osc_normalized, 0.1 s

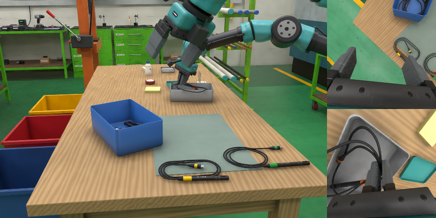R 833 -524 80, 24 -15 -96, 67 -69 27, 8. L 884 223 331, 51 -18 -84, -73 -60 -31, 94. Camera 883 912 445, 3 -94 -33, -100 -2 -1

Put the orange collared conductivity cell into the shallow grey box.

[0.010, 0.000, -0.068, -0.044, 0.022, 0.205, 1.00, 0.000, 0.000, 0.000, 0.000, 0.000, 0.000, -1.00]
